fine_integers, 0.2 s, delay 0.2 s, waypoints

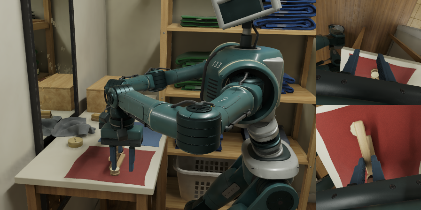R 443 114 61, 0 7 -100, 100 0 0, 15. L 381 290 92, 0 0 -100, 100 0 0, 39. Base. Camera 191 1116 542, 11 -95 -30, -99 -12 2
44291,11431,6111,-21869,-21819,-843,1507,38138,29047,9190,22177,22235,-76,3907,0,0,0

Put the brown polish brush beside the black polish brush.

44112,12024,5613,-21716,-22023,-944,1024,38139,29040,9197,22190,22202,-39,3907,58,23,-4
